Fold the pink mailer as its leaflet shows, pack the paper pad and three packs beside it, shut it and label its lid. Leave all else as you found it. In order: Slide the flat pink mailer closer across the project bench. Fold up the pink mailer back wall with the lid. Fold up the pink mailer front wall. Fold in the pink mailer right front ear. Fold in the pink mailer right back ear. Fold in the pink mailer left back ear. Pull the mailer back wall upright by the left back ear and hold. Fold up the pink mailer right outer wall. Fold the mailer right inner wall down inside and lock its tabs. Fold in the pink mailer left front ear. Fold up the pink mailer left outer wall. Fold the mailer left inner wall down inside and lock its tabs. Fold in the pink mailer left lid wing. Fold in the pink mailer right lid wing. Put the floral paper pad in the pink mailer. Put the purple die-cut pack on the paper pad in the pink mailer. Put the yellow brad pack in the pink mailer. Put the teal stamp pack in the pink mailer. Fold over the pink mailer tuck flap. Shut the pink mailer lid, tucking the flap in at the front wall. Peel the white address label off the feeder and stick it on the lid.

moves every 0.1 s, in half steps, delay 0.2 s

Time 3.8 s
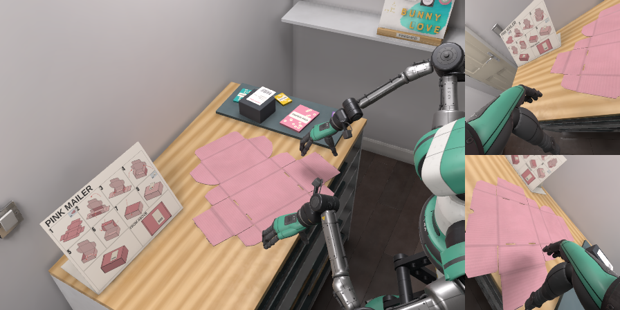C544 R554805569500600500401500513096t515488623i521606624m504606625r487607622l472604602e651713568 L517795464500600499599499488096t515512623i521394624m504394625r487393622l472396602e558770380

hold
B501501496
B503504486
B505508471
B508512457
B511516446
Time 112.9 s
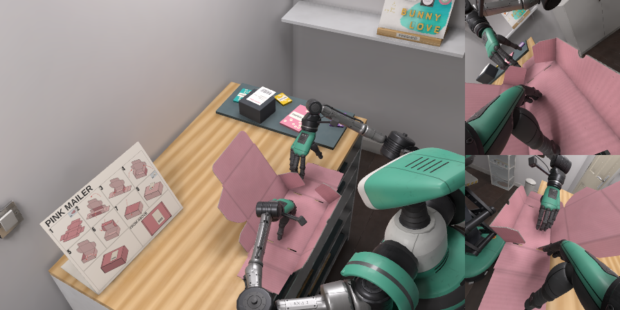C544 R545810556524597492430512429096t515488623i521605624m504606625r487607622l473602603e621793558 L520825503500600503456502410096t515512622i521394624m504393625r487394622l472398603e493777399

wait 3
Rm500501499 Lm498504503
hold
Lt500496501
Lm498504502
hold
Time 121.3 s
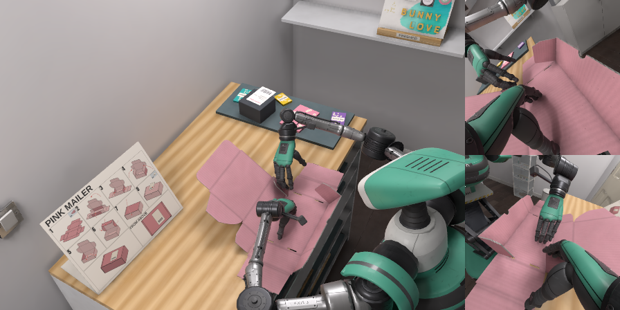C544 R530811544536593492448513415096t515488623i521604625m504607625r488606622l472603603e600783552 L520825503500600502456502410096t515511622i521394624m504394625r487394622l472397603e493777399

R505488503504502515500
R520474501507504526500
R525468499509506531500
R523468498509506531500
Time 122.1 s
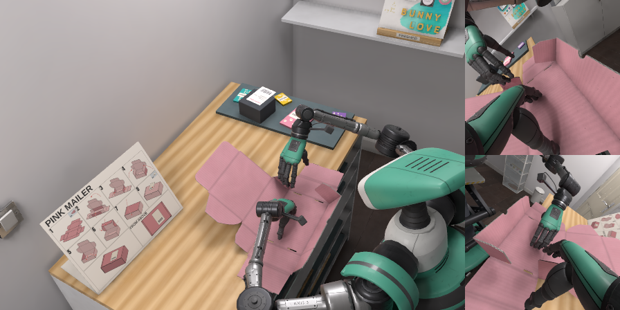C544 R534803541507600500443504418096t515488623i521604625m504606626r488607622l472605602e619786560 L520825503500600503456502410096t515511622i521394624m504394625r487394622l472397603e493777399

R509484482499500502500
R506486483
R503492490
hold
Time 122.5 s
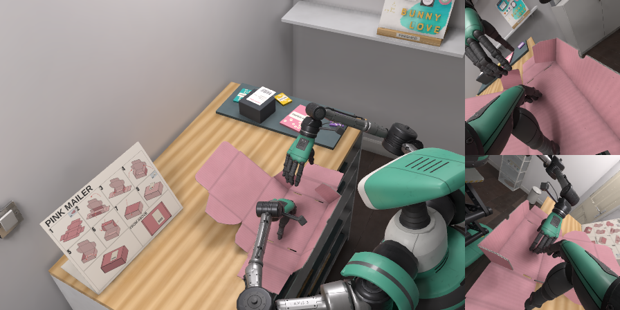C544 R537798537501600501442502418096t515488623i521604625m504606626r488607622l472605602e623785560 L520825503500600503456502410096t515511622i521394624m504394625r487394622l472397603e493777399

hold
hold
hold
hold
R495504506 Lm498503502
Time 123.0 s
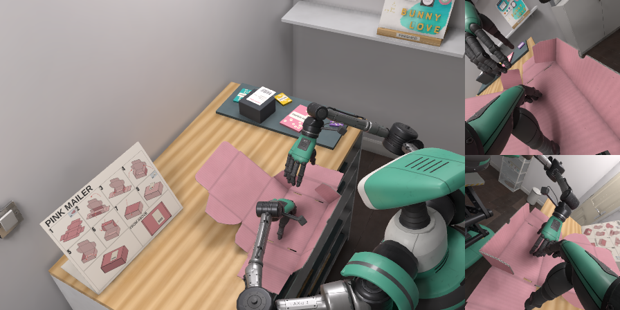C544 R537797536501600501442502418096t515488623i521604625m504606626r488607622l472605602e623785560 L520825503500600503456502410096t515511622i521394624m504394625r487394622l472397603e493777399

hold
R496504504
hold
Lm499503502
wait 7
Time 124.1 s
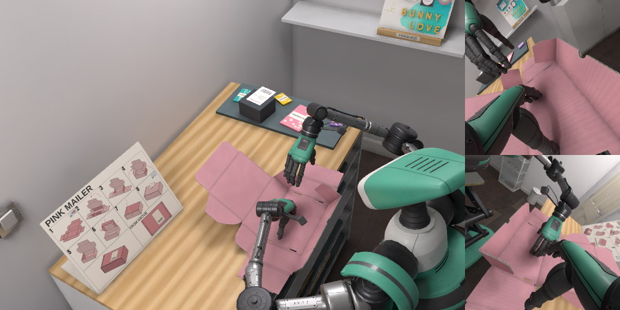C544 R537798536501600501442502418096t515488623i521604625m504606626r488607622l472605602e622785560 L520825503500600503456502410096t515511622i521394624m504394625r487394622l472397603e493777399

hold
hold
Lm498503502
hold
hold
hold
hold
Lm498504502
hold
hold
hold
hold
hold
hold
hold
hold
hold
hold
hold
hold
Lm498504503
hold
hold
hold
hold
hold
hold
hold
hold
hold
hold
hold
hold
hold
hold
hold
hold
hold
hold
hold
hold
hold
hold
Lm498503502
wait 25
Lt501496501
L497520496
L497496496e499484506
L488482478490496502500
L475478447495490502500t500502500m500505501
R494504477500502500500 L468482421500486500500t499504500m501499499
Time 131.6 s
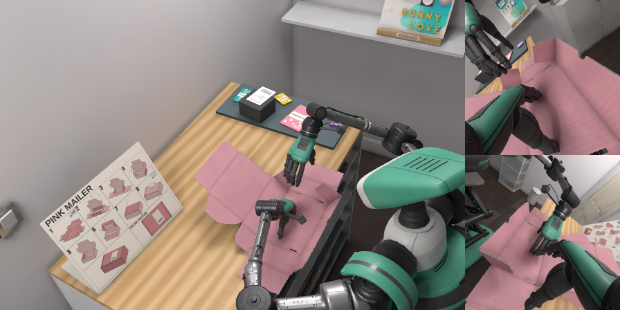C544 R537798537501600501442502418096t515488623i521604625m504606626r488607622l472605602e623785560 L518823501500600499457499410096t516508623i521394624m502396627r487394622l472397603e493775397

R482512437502504501500 L464488412500486500500t499504500m502497498
R474524418500504500500 L460492410500486500500
R475534420500504500500e479512494 L458494409500486500500
R480550438 L460492410501486498500
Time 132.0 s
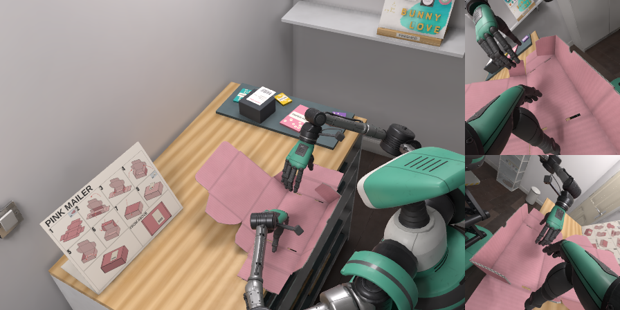C544 R533800526501600501441502420096t515488623i521604625m504606626r488607622l472605602e619787559 L511820483499600500467500406096t515512623i521394624m504394625r487394622l472397603e498774377

R489570465499502502500 L462492411501486498500
R493580483 L461492413500486500500
R495580493 L461492413500486500500
R494568499 L461494413501486498500
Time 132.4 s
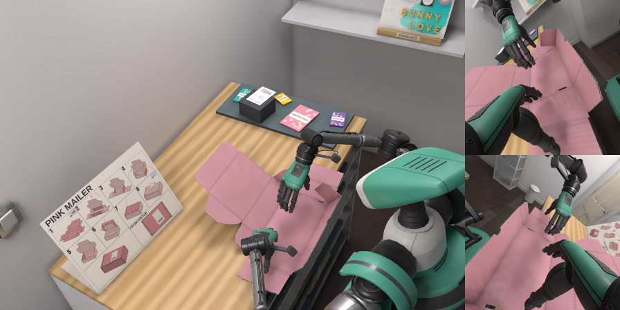C544 R530816517501600501439502421096t515488623i521604625m504606626r488607622l472605602e619793558 L501818461500600502478501402096t515512623i521394624m504394625r487394622l472397603e509773358

R495548502 L459494412501486498500
R499532502 L457492425501486498500
R503528504 L454494445499486497500e527504478
R504530504 L446498477496488494500
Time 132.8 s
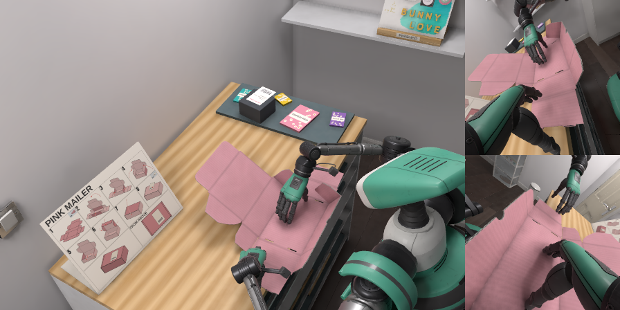C544 R529824517500600501439500421096t515488623i521604625m505606625r488607622l472605602e620797557 L493816445500600503488503401096t515512623i521394624m504394625r487394622l472397603e523770345

L435500514494488490500
R501526503 L427504542491488487500
Rm500499502 L426502559491488487500
Ri501502499 L425500565491488487500
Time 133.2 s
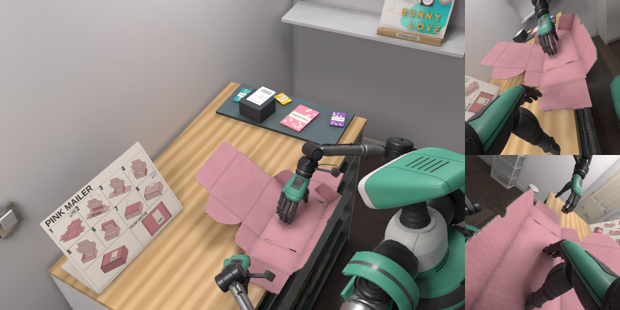C544 R529825517497600499439498421096t515487623i521604625m504607624r488607622l472605602e622798557 L481816446507600500497500400096t515512623i521394624m504394625r487394622l472397603e516772351

Rm499499502 L424502567492488485500
Ri501503499 L442502553495490488500
L471502526497496496500
Rt499501500i500504498m499499502 L492500507
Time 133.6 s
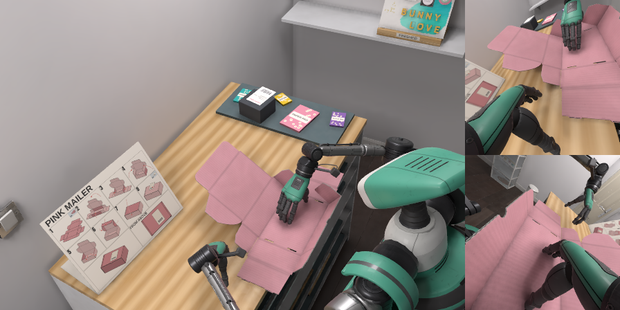C544 R529825517497600499439498421096t516487623i521603625m505607624r488607622l472605602e622798557 L466816458518598495505494400096t515512623i521394624m504394625r487394622l472397603e503773368

Ri500502499m499498503
Ri500501500
Rm499498503
hold
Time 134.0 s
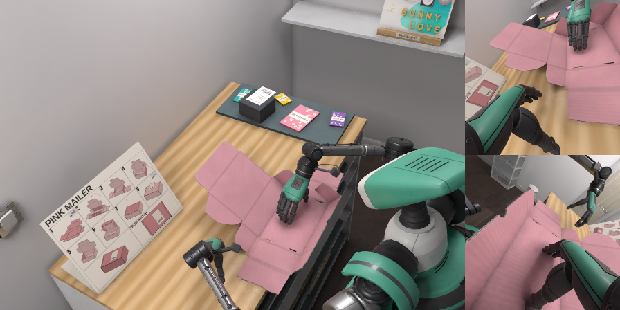C544 R529825517497600499439497421096t515487623i521604625m504607625r488607622l472605602e622798557 L466816459518598495505494400096t515512623i521394624m504394625r487394622l472397603e502773368

L495504502
L492504503
Rt500502500i500499500
hold
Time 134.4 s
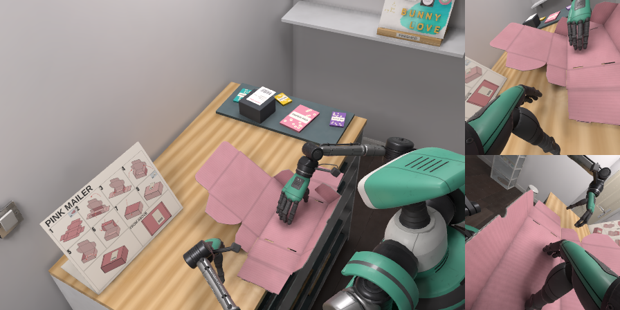C544 R529825517497600499439497421096t515487623i521606624m504607625r488607622l472605602e622798557 L465816459518598495505494400096t515512623i521394624m504394625r487394622l472397603e502773369

hold
R499530502t500503501m500498501 L503508521497502492500
R499532502t500509503i499497501m500496501 L506514541494504486500
Rt500517504i499493502m500494501 L508516547492506480500
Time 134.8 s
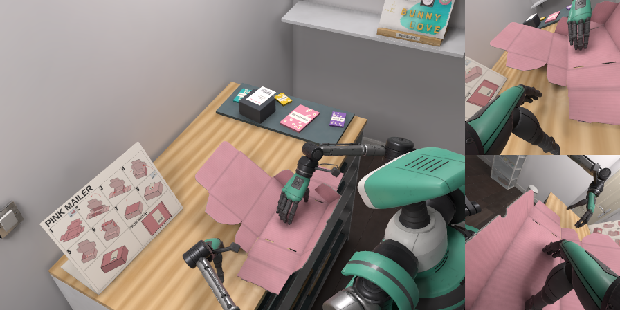C544 R529825517497600499439497421096t515487622i521605624m504607625r488607622l472605602e622798557 L466816461520598494504493400096t515512623i521394624m504394625r487394622l472397603e501773371

R501532503t500522504i500491503m500493502 L507514544491506478500
Rt500517504i500495502m500494502 L508514542489506477500e480500562
Rt500512503i500498501m499496502 L508512538488506478500
Rt500507502i500501500 L503508524494504486500
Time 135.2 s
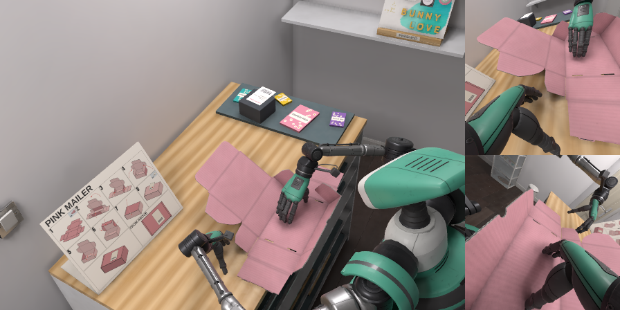C544 R529825517497600500439498421096t515490623i521601626m505607624r488607622l472605602e622797557 L469819470534593486498486401096t515512623i521394624m504394625r487394622l472397603e496774384

Rt500505502m499497502 L501504507
Rt500503501i500502499m500498502 L513500491
Rt500502500i500503499 L530498481
Rt500501500 L539498477
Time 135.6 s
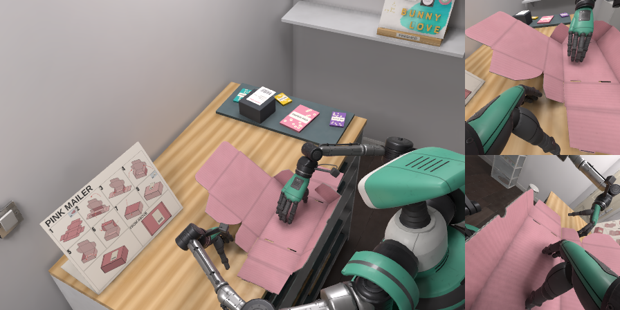C544 R529825517497600500439498421096t515490624i521601626m504607624r488607622l472605602e622797557 L472819471540590483496484401096t515512623i521394624m504394625r487394622l472397603e495775387

L540498478
Rt500501501i500501500m499499502 L539496480500502500500
L538490483501504498500
L537484489501506498500
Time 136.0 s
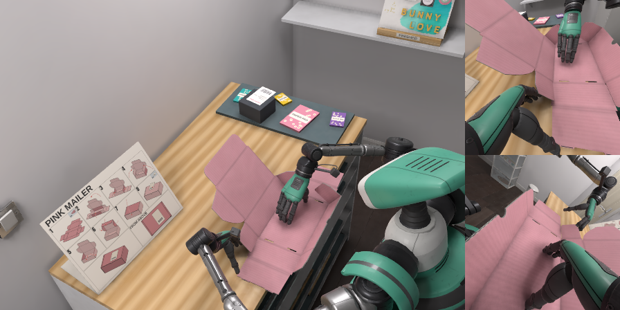C544 R529825517497600500439498421096t515489623i521604625m505606624r488607622l472605602e622798557 L481818466539591483496484401096t515512623i521394624m504394625r487394622l472397603e498774377

Rt500502501 L537482494501510498500i501501500
Rt500504501i500499500m500499502 L532478503501514503500
Rt500505501 L530476511501518507500
Rt500503501 L528476521503524508500i501502501
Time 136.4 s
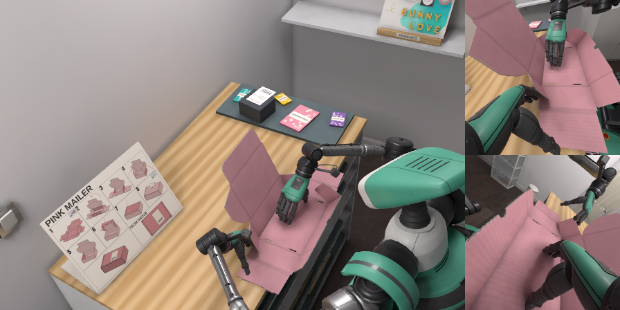C544 R529825517497600499439498421096t515489623i521603625m504606624r488607622l472605602e622798557 L489814464537591482489485402096t515512623i521395624m504394625r487394622l472397603e499774374

Rt500502501i501502500 L523478525504526509500i501504502e489486526
Rt500501501i501503499 L512486520504518506500i501504502
hold
Rt500501500 Li500499500
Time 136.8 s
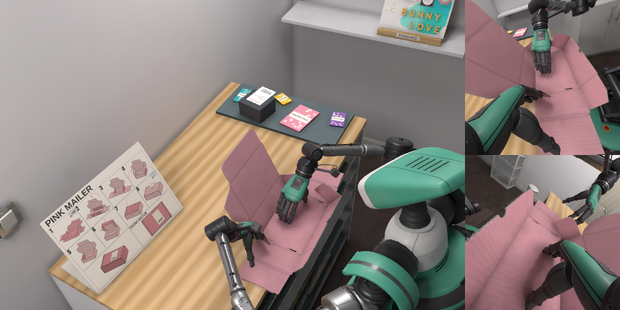C544 R529825517497600499439498421096t515489623i521603625m505606624r488607622l472605602e622798557 L494809468528594479474486404096t515512623i521399626m504394625r487394622l472397603e498771378

Ri500501500 Li499496499
Rm499500502 Li499495498
Rt500501501 L496500507498502499500
L498494526496510496500i500495498
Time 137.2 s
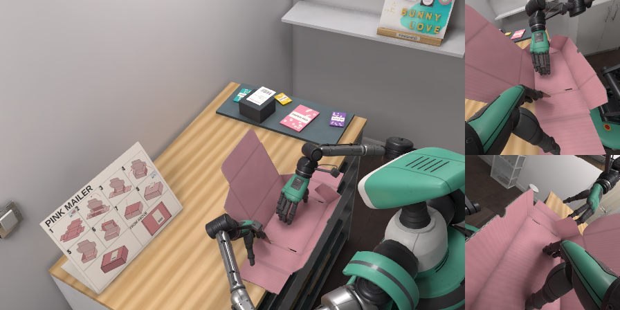C544 R529825517497600500439498421096t515488623i521605625m505606624r488607622l472605602e622798557 L494809468528594479474486404096t515512623i521398625m504394625r487394622l472397603e498771378

L498490548493520492500i500496499
Rt501505502i500498501m500499502 L500496558496522491500
Rt501507502m500498502 L502508559501518494500
Ri500497501 L504516554502514496500m500498500
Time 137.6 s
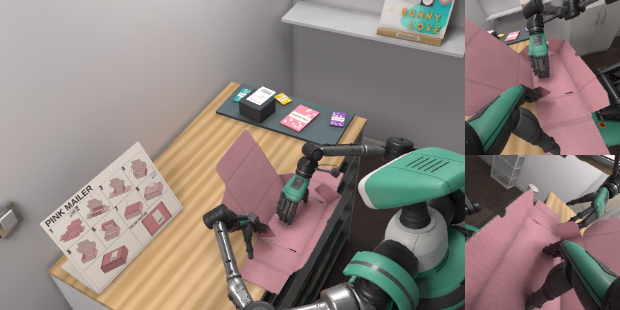C544 R529825517497600499439498421096t515488623i521604625m504606624r488607622l472605602e622798557 L494808476530591472463484409096t515512623i521395624m504395625r487394622l472397603e494771390

Rt500505501i500499500 L507520548503510499500m500499500
Rt500503501m500499502 L506522546503508499500l500497498
Rt500502501i500501500 L503520539503506499500r500499499l500497498
Rt500501501 L501514525r500498499l500498499
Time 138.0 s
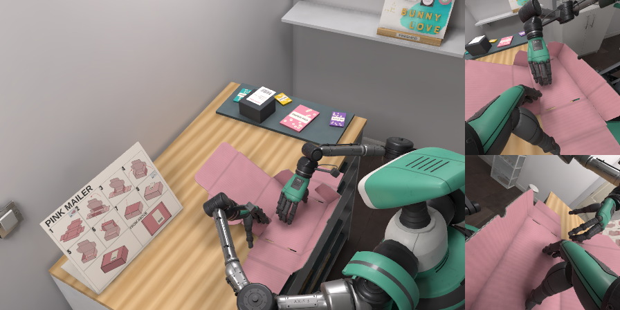C544 R529825517497600499439498421096t515489623i521603625m504606624r488607622l472605602e622798557 L496811486529591472455487412096t515512623i521394624m504393625r487394622l472397603e493773401

Ri500501500 L497502510t500498501i500506501m500503500r500501499l500503502
Rt500501501 L497476501t500492501i500512501m500509500r500507500l500508504e499484497
Rm499499502 L492452503500500496500t500488501i500514501m500512500r500513500l500509504e499476506
L471454521501500489500t500487501i500512500m500512500r500513500l500508504
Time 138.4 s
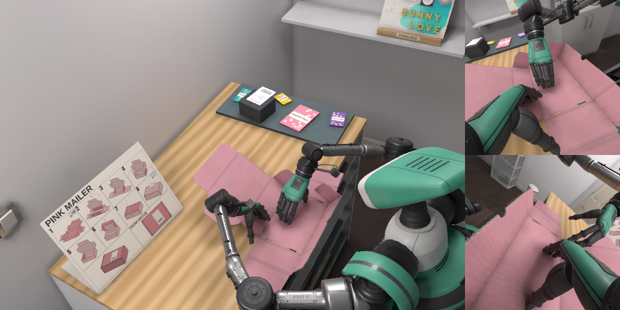C544 R529825517497600500439498421096t515488623i521605625m505606624r488607622l472605602e622798557 L496810489529592472454487412095t515510624i521401625m504397625r488397621l473401605e493773404

Rt501500501 L450470542500500482500i500512500m500512500r500512500l500508503
L441484551500500478500i500511500m500512500r500512500l500510502
Rt501500500 L442486549502498479500t500497498i500505500m500511500r500505500l500507501
Rt501502501 L461492532500498487500t500492499i500503500m500505500r500505500l500504500
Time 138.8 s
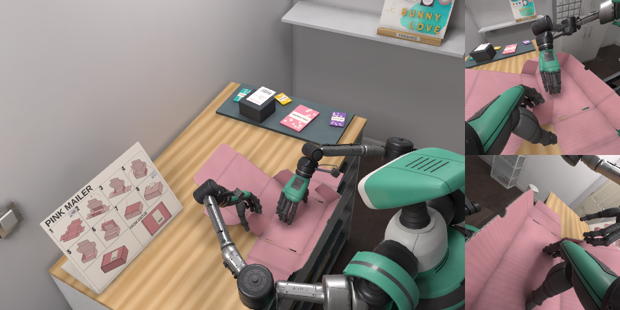C544 R529825517497600500439498421096t515488623i521605625m504606624r488607622l472605602e622798557 L488802496539588473453494412066t515496625i521418625m504414625r488414621l473413610e494771417

Rt500506502i500498501m500498502 L484498514t500490500m500503500r500504500l499502500
Rt500505502m500499502 Lt500496500i500504500m500502500
Li501500500m500501500r500501500l500499500
Lt500498500i500501500m500501500l500500499
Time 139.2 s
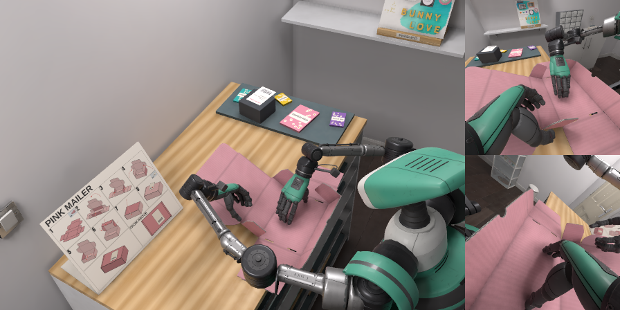C544 R529825517497600500439498421096t515489623i521604625m504606624r488607622l472605602e622798557 L484800500545585473453497412052t515488625i520421625m504420625r488420621l472418610e496770426

Rt500503501i500499500 Li500499500
Ri500501500 Ll500501500
Rt500502501 L497506496504504497500t500497500i500504500m500504500r500504500l500504500
Rt500501501 L502514483514510489500t500495500m500505500r500505500l500505500
L505520471522516484500t500491500i500508500m500508500r500508500l500509500
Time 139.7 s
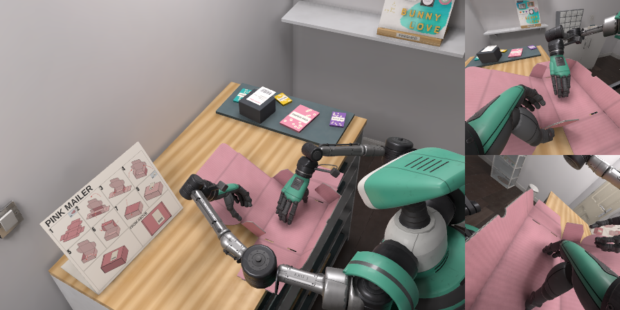C544 R529825517497600500439498421096t515489623i521604625m505607624r488607622l472605602e622798557 L484801500544586473453497412050t515486625i521421625m504421625r488420621l473418609e496771426

L506522470520516483500t500489500i500511500m500512500r500512500l500512500
L513524475514514485500t500490500i500506500m500505500l500506500e495522470
Rt500506502i500498501m499498502 L521528481507508490500t500496500i500505500m500505500r500505500l500505500
Rt500511503i500495501m499497502 L522528487501502494500t500496500i500506500m500505500r500505500l500505500
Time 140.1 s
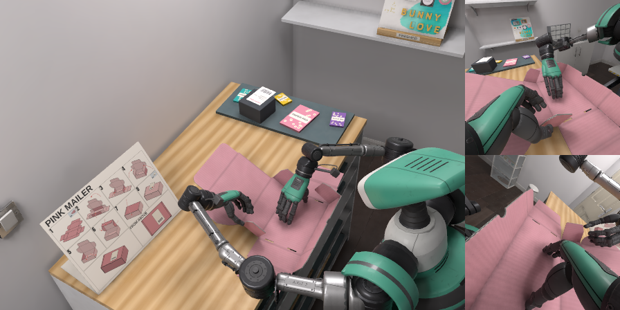C544 R529825517497600500439498421096t515488623i521605625m505606624r488607622l472605602e622798557 L486804494551584480444514418028t515476625i521432626m504432626r488432622l473430609e494777419

L521524490497500496500t500496500r500505500
Rt501507502i500499500 L517520493495500497500t500495500i500506500m500506500r500505500l500505500
Rt501504502i500502500m500498502 L510514498496498498500t499495500i500506500m500506500r500505500l500505500
Rt501503501i500503499 L504508500497498501500t499495500i500506500m500506500r500505500l500505500
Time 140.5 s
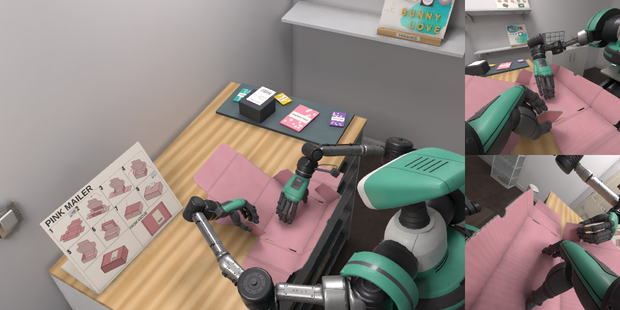C544 R529825517497600500439498421096t514490623i521600626m504606624r488607622l472605602e621798557 L492809490553582479443517420017t516470625i521439626m504438626r488438622l473436609e494780413

Rt501502501m500499502 L502506501497498501500t500495500i500507500m500506500r500505500l500505500
Ri500502500 L504506502496498500500t500494500i500506500m500506500r500505500l500505500
Rt500501501 L504506502496498500500t500494499i500505499m500505499r500505500l500505500
Ri500501500 L502506501496498503500t500498499m500501499r500505500l500505500
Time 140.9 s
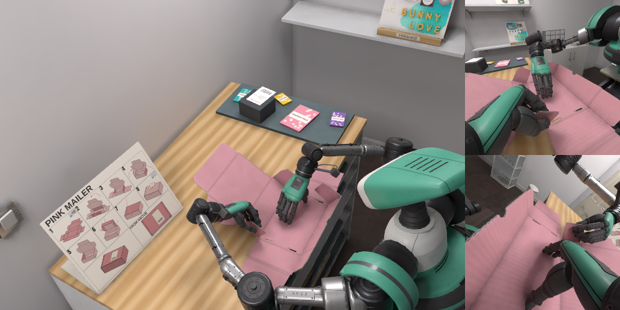C544 R529825517497600500439498421096t515489623i521603625m504607624r488607622l472605602e621798557 L494811490553582478444515418003t515464625i521446626m504445626r488445622l473442609e494780411

L502508501496498503500t501491497i500506498m500502499r500506500l500507500
Rt500500501 L504508502497498501500t502484494i499508497m500503498r500502499l500505500
Ri500501500 L504508502496498500500t502481493i499509496m500504498r500504498l501501500
L503510499496496500500r501504498l501502499
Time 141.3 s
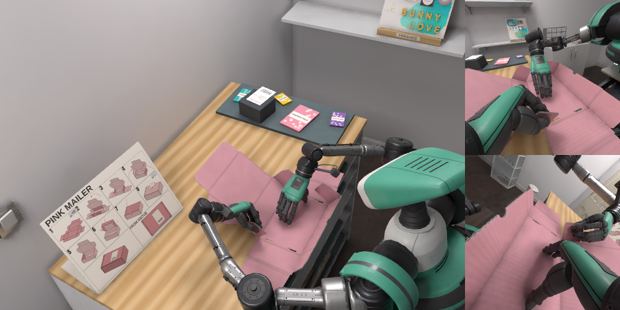C544 R529825517497600499439498421096t515489623i521604625m504606624r488607622l472605602e622798557 L495811490552582477445512417000t515463625i521449626m504448625r487448623l472448610e493780410

Rt501502501 L503512499495496502500i499510496r501503499
L501512498l500502499
Rt501502501
Li500510496
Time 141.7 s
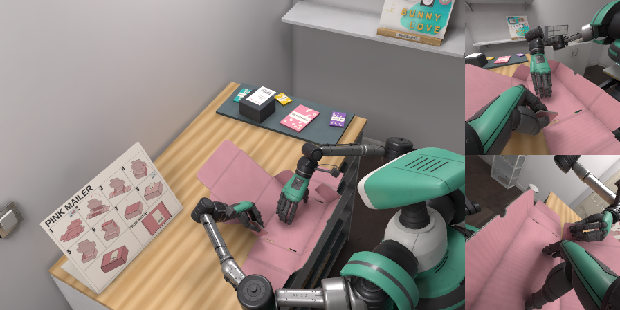C544 R529825517497600500439498421096t514488623i521604625m504607624r488607622l472605602e621798557 L497811490551582476446509416000t515462624i520449626m504448625r488448622l473449609e493780409

Rt501505502i500499501m500498502
Rt501504501i500499500
Rt501503501m500499502
Rt501502501i500501500
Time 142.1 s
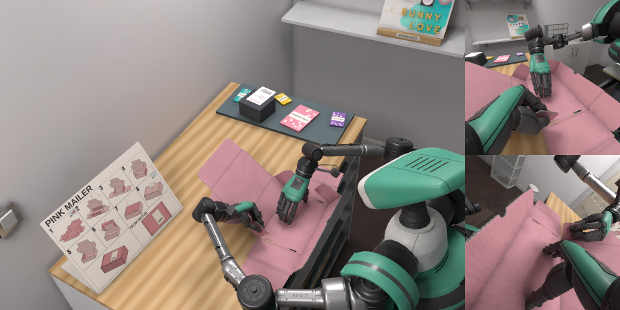C544 R529825517497600500439498421096t515489623i521604625m504607624r488607622l472605602e621798557 L497811490551582476446509416000t515462624i521449626m504448625r488448622l473449609e493780409

Rt501501501 L500512500498496504500
L507512499498490517500
L514514498497486528500m500502499r500504498l499501500
Rt501505502i500498501m500498502 L516516499495484531500
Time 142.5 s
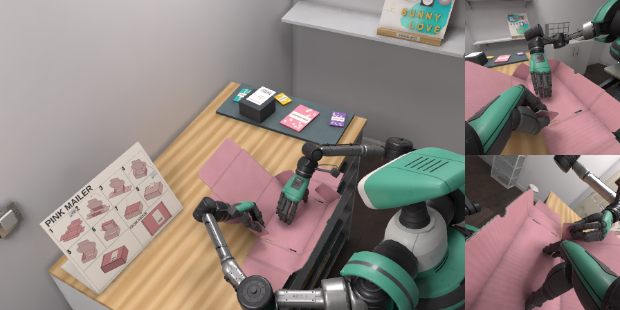C544 R529825517497600500439498421096t515488623i521605625m504607624r488607622l472605602e621798557 L498812490545587478449505414000t516462624i521449626m504448625r488448622l473449609e493779406

Rt501504501i500499500 L516516499495484531500
Rt501503501m500499502 L516518499497484532500e502478461
Rt501502501i500501500 L513518500499484533500
L512520499502484532500
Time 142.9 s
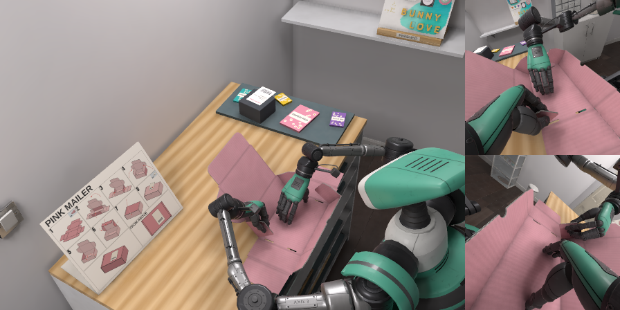C544 R529825517497600500439498421096t514488623i521604625m504607624r488607622l472605602e621798557 L502813490527594480457494410000t516462624i521449626m504448625r487449622l472449610e493775398

Rt501501501 L512522499504484531500t500483494l500502499
Rt501504501i500498501m500498502 L510522498507484530500
Rt501506502 L510524498507484530500
Rt501508502i500497501m500497502 L509524500507484530500
